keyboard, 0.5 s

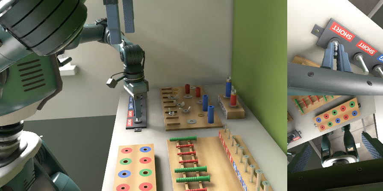R -50 104 650, 0 100 0, -18 0 -98, 110. L -54 441 987, 1 100 0, -34 0 94, 8. Base. Camera 1333, -3 36 93, 100 7 0

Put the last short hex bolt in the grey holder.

L> z38
